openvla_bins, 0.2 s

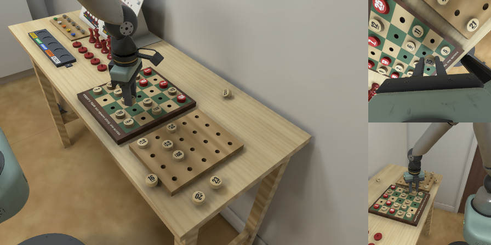R -153 -70 818, -3 73 68, -21 66 -72, 27. Camera 588, 4 -73 -68

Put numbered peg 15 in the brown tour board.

100 123 138 126 139 137 0
